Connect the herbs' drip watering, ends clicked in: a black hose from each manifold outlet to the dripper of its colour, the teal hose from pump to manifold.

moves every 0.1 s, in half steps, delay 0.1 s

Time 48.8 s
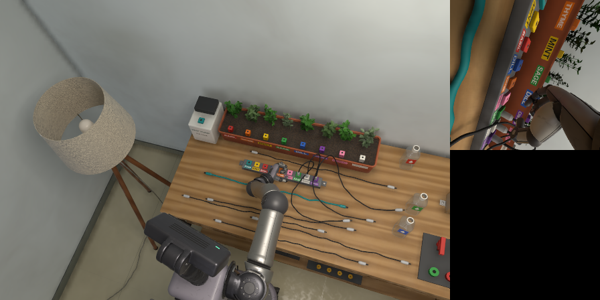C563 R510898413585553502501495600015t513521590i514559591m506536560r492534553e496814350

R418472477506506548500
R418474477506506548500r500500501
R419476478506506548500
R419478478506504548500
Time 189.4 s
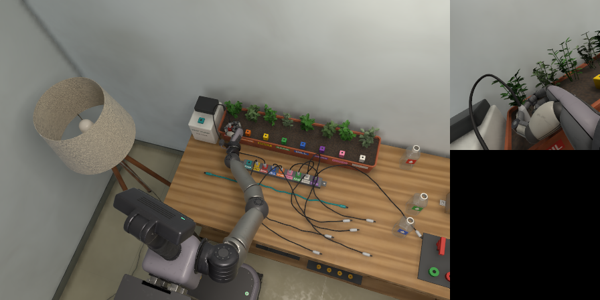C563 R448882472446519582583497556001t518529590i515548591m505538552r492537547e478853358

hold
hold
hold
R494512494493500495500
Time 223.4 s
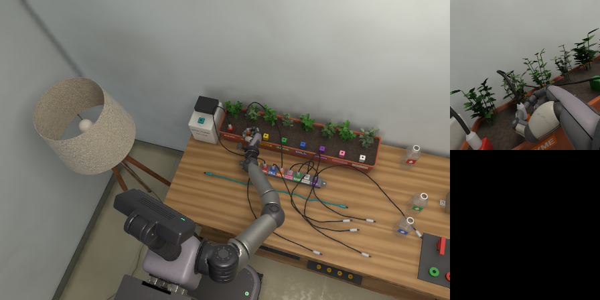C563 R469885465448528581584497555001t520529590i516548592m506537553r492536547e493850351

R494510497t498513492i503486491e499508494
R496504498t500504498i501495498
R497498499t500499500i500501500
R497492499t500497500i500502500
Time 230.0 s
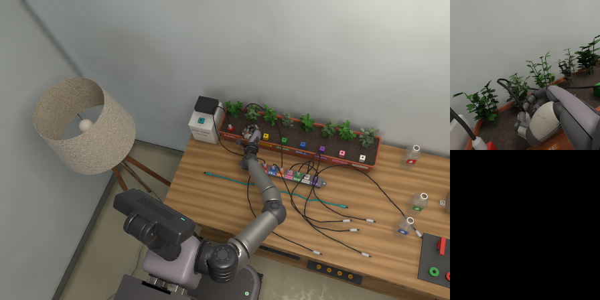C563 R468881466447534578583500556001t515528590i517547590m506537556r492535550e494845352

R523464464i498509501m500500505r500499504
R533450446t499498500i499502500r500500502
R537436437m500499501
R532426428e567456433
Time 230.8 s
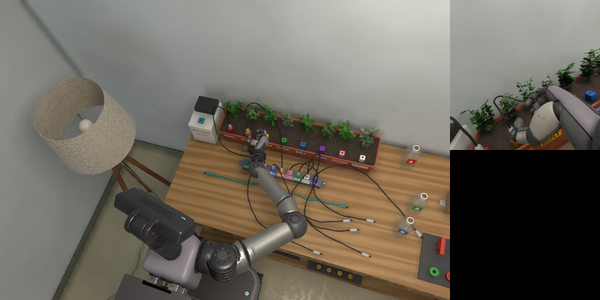C563 R476863447448533578583500555015t513520591i514559592m505536562r492534555e511834336

R467456396
R464458396
R464460398e521486437
R467464408e517490442
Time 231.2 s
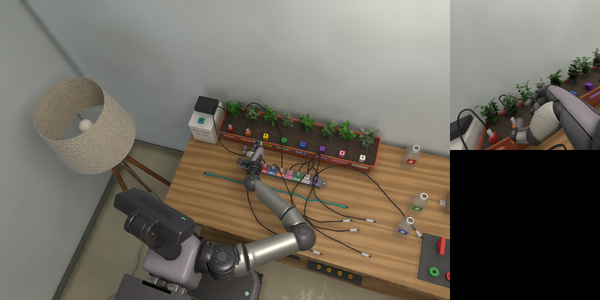C563 R471856430448533578583500555015t513520591i514559592m505536562r492534555e517829325

R473470426
R482482453
hold
hold
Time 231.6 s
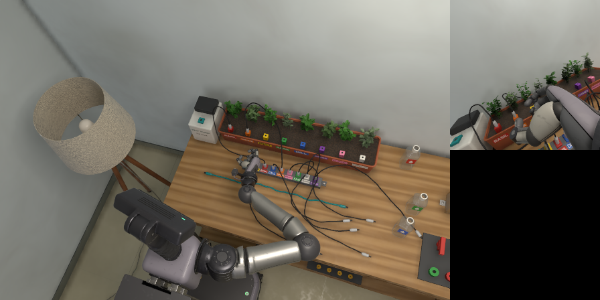C563 R467851418448533578583500556015t513520591i514559592m505536562r492534555e519827316

hold
hold
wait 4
B500505500
B500517500
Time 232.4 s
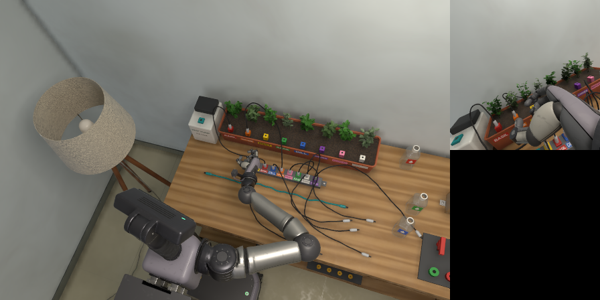C563 R467851418447533578583500556015t513520591i514559592m505536562r492534555e520827316

R494500501 B499530499
B499536499
B500530499
B500516499
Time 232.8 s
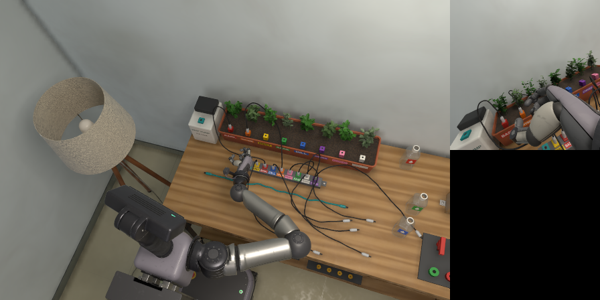C563 R457851421448533578583500556015t513520591i514559592m505536562r492534555e509827319

hold
hold
hold
hold
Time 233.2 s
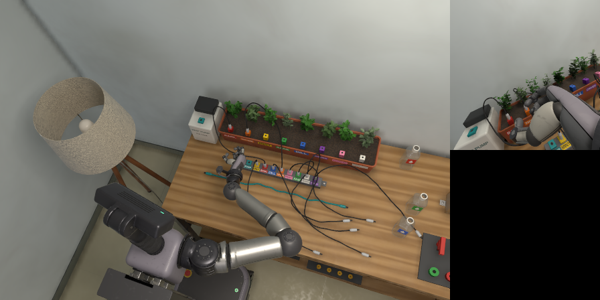C563 R454851422448533579583500555015t513520591i514559592m505536562r492534555e506827320

hold
hold
hold
R519500489494500490500
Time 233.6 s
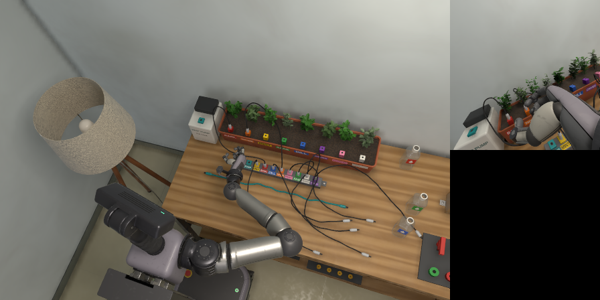C563 R453851422448533578583500555015t513520591i514559592m505536562r492534555e506827320

R536500479489500477500
R555500467482500466500
R569500459479500461500
R573502455477500458500
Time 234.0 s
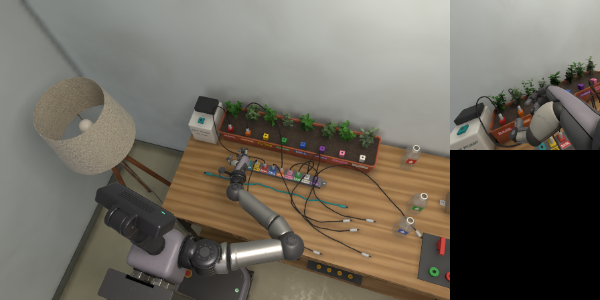C563 R459852419452542577583494556015t513520591i514559592m505536562r492534555e507824315

R574500452476498456500
R574502449475498457500
R574500445475498457500
R574500440473496458500
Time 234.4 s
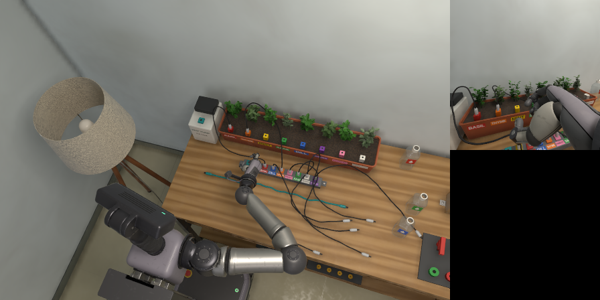C563 R472853411464562569580482557015t513520591i514559592m505536562r492534555e507820304

R573500438473496458500
R573500434471494459500
R570502431469494460500
R569508424469492460500
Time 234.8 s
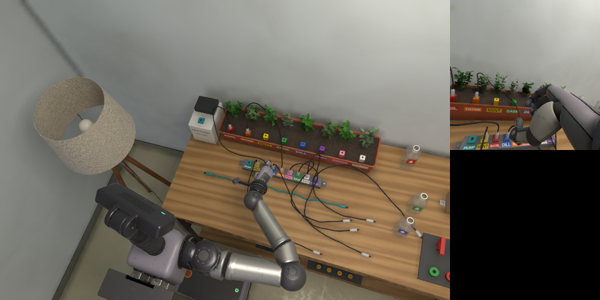C563 R485854400480579558573473562015t513520591i514559592m505536562r492534555e505819291

R570518422468492461500
R568528418468490461500e471492427
R566538415467490464500e467488429
R563548410465490465500e465486433
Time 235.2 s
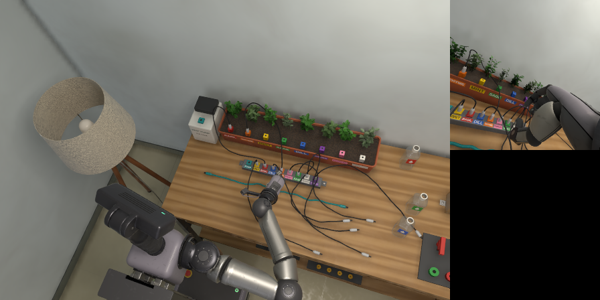C563 R497857387497591542564470571015t513520591i514559592m505536562r492534555e501819278

R562556408464490466500e462484439
R560564404464488466500e462482443
R558570401462488467500e463478450
R557574399463488469500e466472458
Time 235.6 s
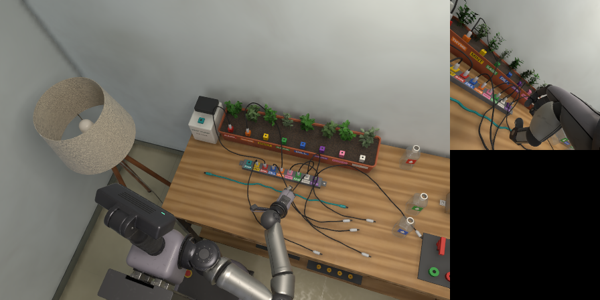C563 R508866371513596524554473580015t513520591i514559592m505536562r492534555e495817268

R553578397462488471500e468476461
R548580397463486473500e472474468
R544582397461486474500e478484478
R544584397462486476500e484484484
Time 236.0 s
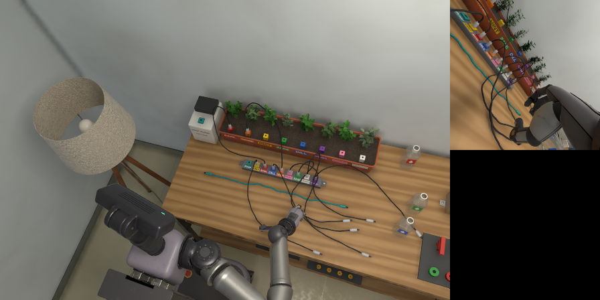C563 R518879353529596504544483588015t513520591i514559592m505536562r492534555e489813261

R542586401465488476500
R539590417470490481500
R534590436477492485500
R529586459
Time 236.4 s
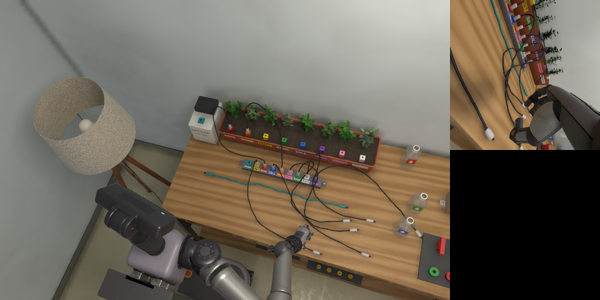C563 R526893336542590488536496593015t513520591i514559592m505536562r492534555e487812259

R523574480
R514550492
R506528499
hold
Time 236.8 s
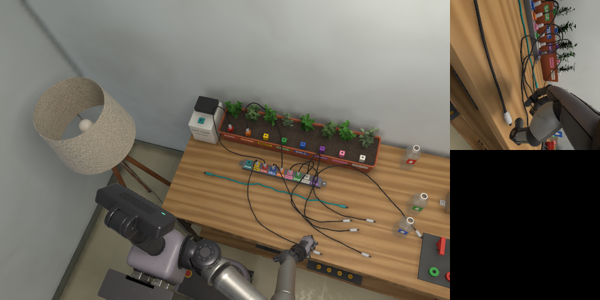C563 R530906330545588484533500594015t513520591i514559592m505536562r492534555e490816261

hold
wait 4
R501498502
hold
hold
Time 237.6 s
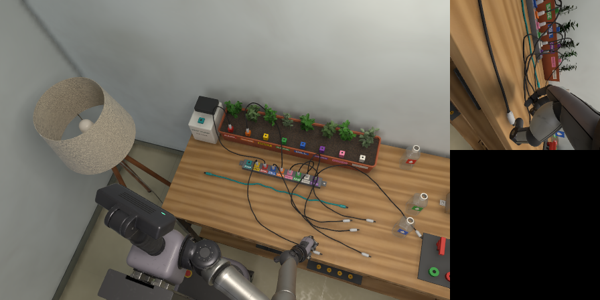C563 R531907330545588484534500594015t513520591i514559592m505536562r492534555e490817262

R499498503
hold
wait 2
R511512498499502498500t501502499i501498499
R522526494499504498500t501508497i501492497m500500499r500500499
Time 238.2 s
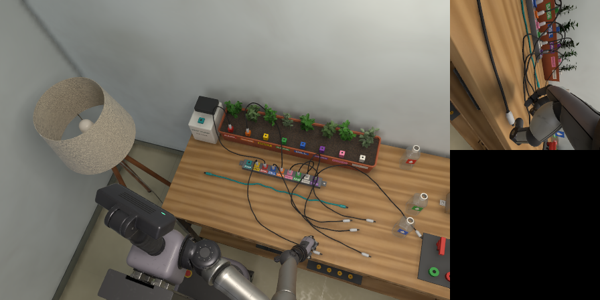C563 R531907330545588484534500594015t513520591i514559592m505536562r492534555e490817262

R528538493499506498500t500502499i500498499m500500501r499500500
R526540494499506498500t501508497i501493497m500500499r500500499
R517536497t500499501i499501501m500500501r500500501
R509528499t500502500i500496500m500500499r501500500
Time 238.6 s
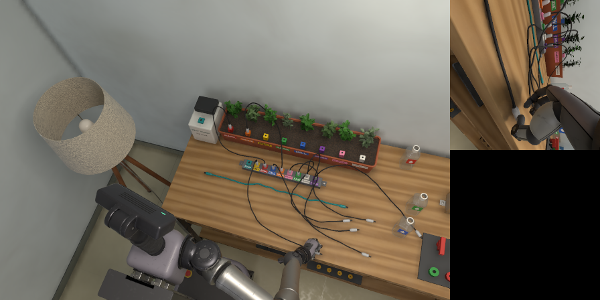C563 R535913329545588482537500593006t514526589i515553589m505536562r491534555e492820265

R502518499t500497502i499503502m500500501r500500501
hold
hold
hold
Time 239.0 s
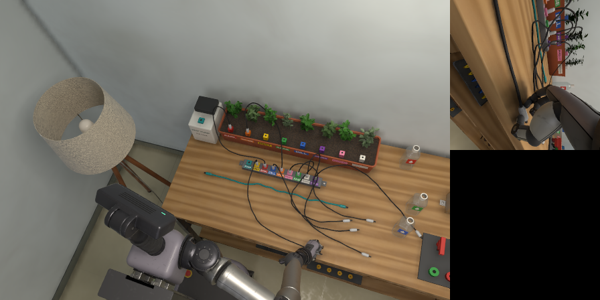C563 R536916329545587482537500593009t514524590i515555591m505536562r492534555e494822266

hold
R499500503
R499502503
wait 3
R497498502t500505500i500495500
R494496501
hold
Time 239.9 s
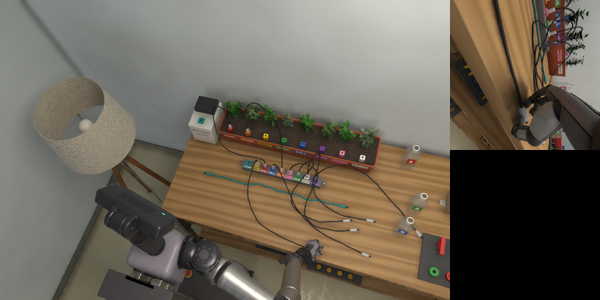C563 R536916329545587482537500593007t514526590i515554591m505536562r492534556e494822267

R497492502i500495500
R496468505501502502500t500497500i500499500
R494440510505502504500t501503497i501495497m500500499r500500499
R489412525513506511500t501510494i502490493m500500497r500500497
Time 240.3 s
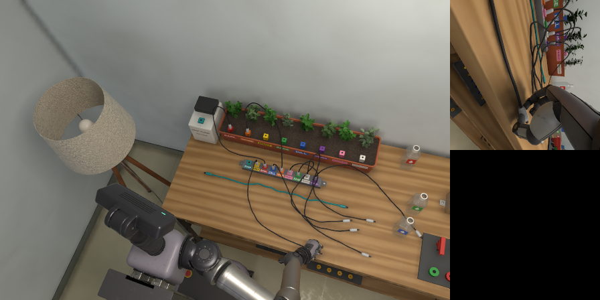C563 R535914329544588482538500593004t514526591i515550592m505536562r492534556e493821266

R483396542522512517500t502514492i503487491e475460469
R480388556529516522500t502512494i503488493m500500497
R477388563533518525500t502513494i503486493m500500497r500500498
R475398568536520525500r500500498
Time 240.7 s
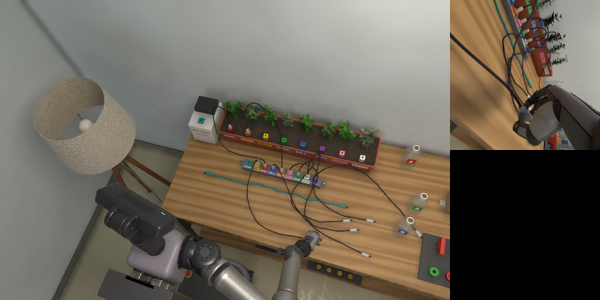C563 R533897336535593491544492589001t515529589i515549590m505536559r492534553e490815261

R471410573537520527500m500500497r500500498
R471428580537520527500r500500498
R467442587537518527500
R467438587537518527500i503487491m500500498r500500498
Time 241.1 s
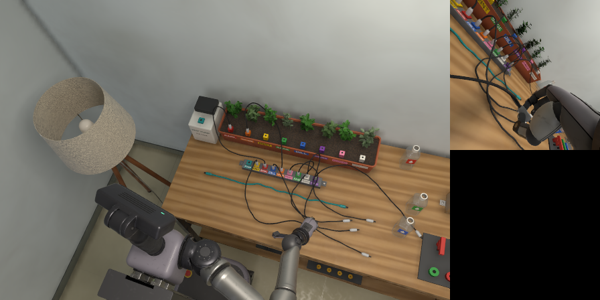C563 R528883349520598508556482581001t515529589i515548591m505536556r492534550e488812260

R468426584537520527500
R469414581538520529500
R465412583538520529500m500501499r500501499
R464416589537518527500
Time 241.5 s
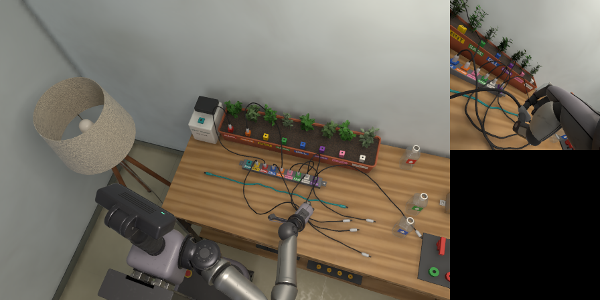C563 R523871363507596528568475569001t515529589i515548591m505536554r492534549e491816263

R464426596537520527500
R460438602535520528500
R460454605535520528500m500501499r500501499
R458476606537520527500
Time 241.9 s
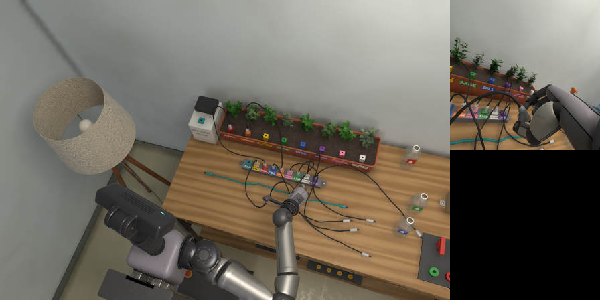C563 R516859380496588547579474556001t515529589i515548591m505537553r492535548e496819270

R458498606537520527500
R457514604537520527500
R458520602537520527500
R459502596539520526500
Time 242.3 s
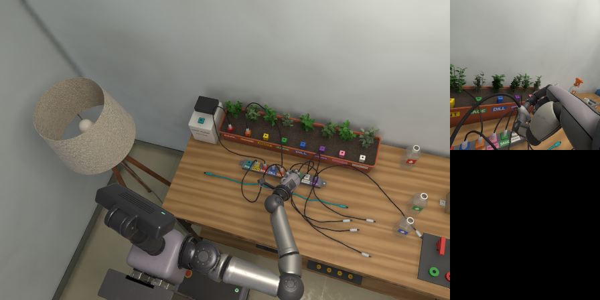C563 R510858398490576564588477541002t515529589i515548591m505538553r492536547e503820284

R458484594539520526500
R457484597538520529500
R454498604538520529500
R451516610538520529500e496518628
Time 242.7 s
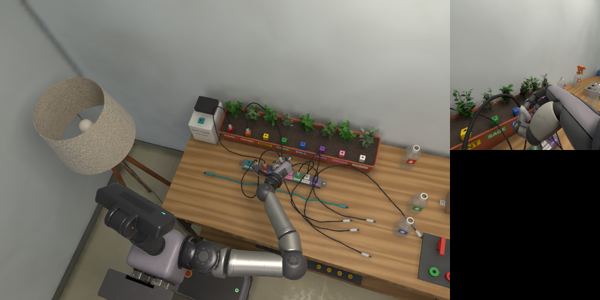C563 R503857414487558580595484526002t515529589i515548591m505538553r492536547e507819301

R450528613537520527500e484534635
R450542608534518526500
R454554599529516522500
R463564582521512516500
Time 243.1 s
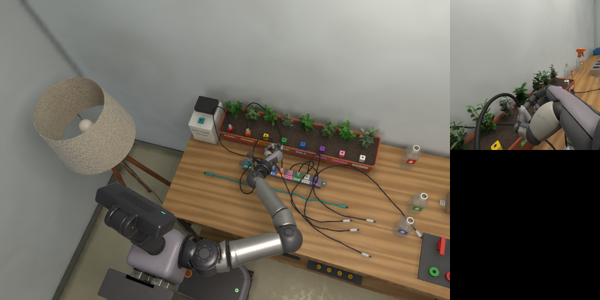C563 R496861433489539591599495514002t515529589i515548591m505538553r492536547e506823323

R474568562515508510500
R482568543
R488562530
R492542518
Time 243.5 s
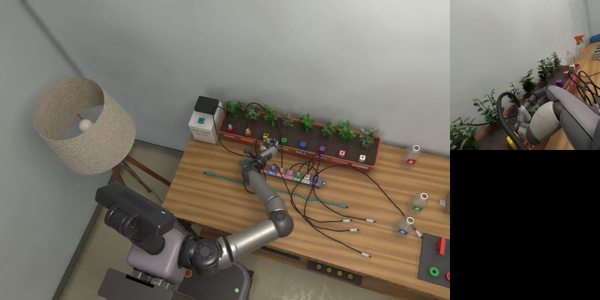C563 R492872444491531595600500509002t515529589i515548591m505538553r492536547e500831337

R494522510
hold
R497502499
hold
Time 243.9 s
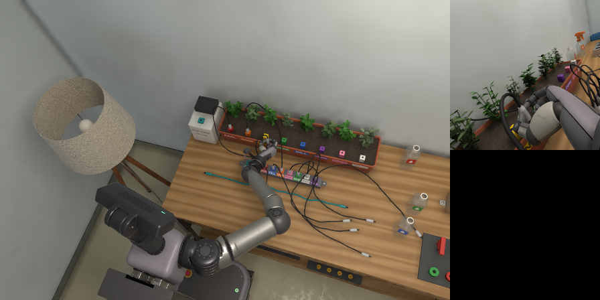C563 R492877446491531595600500509002t515529589i515548591m505538553r492536547e497834341

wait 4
R496496498
hold
hold
hold
R499494487
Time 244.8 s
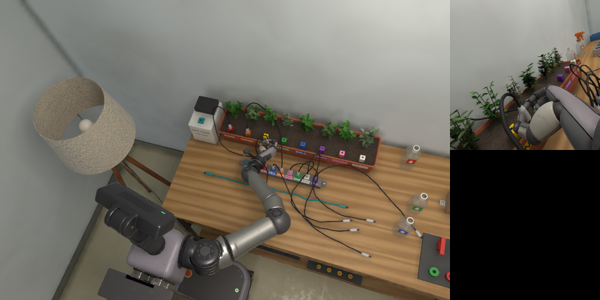C563 R492877446491531595600500509002t515529589i515548591m505538553r492536547e497834341

R499490479
R501490478
R501492486
hold
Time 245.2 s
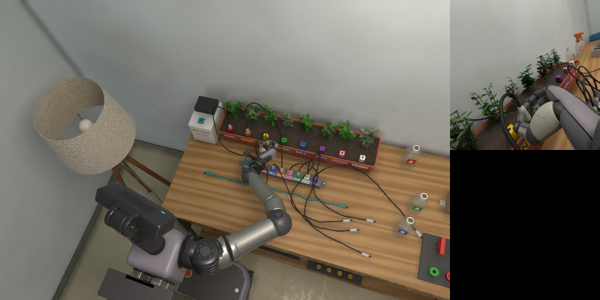C563 R492876443491531595600500509002t515529589i515548591m505538553r492536547e498833339

hold
hold
R509492499
R521488499
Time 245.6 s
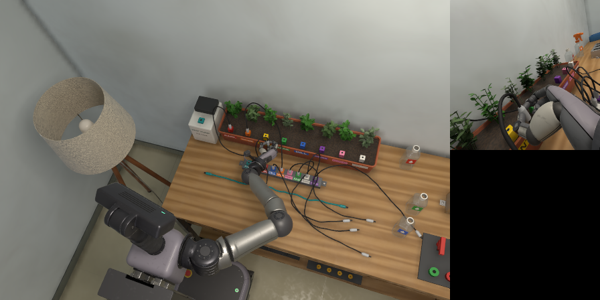C563 R492876443491531595600500509002t515529589i515548591m505538553r492536547e499833338

R522488501
R513492502
hold
Rt501513494i503486490
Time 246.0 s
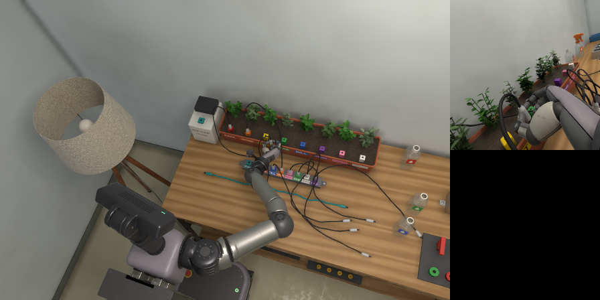C563 R495874443491531595600500509002t515529589i515548591m505538553r492536547e499832337

hold
hold
hold
R489506520505500501500
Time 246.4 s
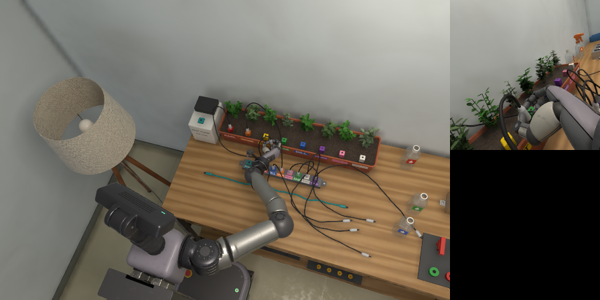C563 R495874443491531595600500509002t514529589i516548591m505538553r492536547e499832337

R482514543513500502500
R474520562518500503500
R470524567518500503500
R473526560518500503500
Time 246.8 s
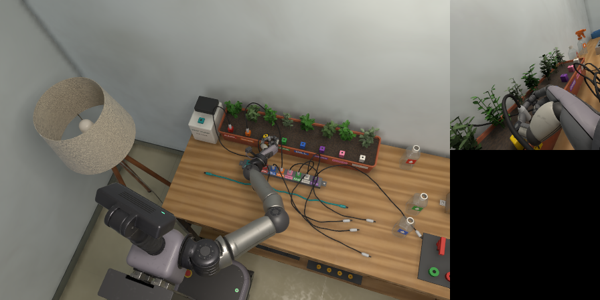C563 R493876450491524597600500509002t514529589i516548591m505538553r492536547e496835342

R477526548514500501500
R485518530510500501500
R490510515
hold
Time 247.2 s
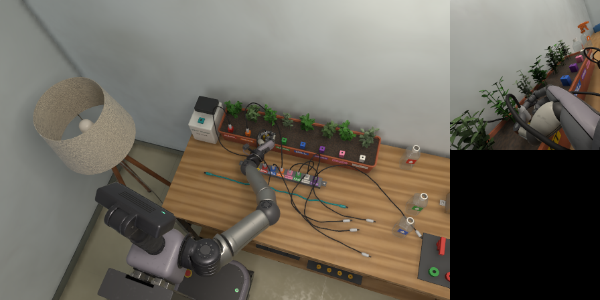C563 R490880458491516598600500509002t514529589i516548591m505538553r492536547e489840350

hold
hold
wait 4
R497498499498500504500
R495500499494500506500t503513495
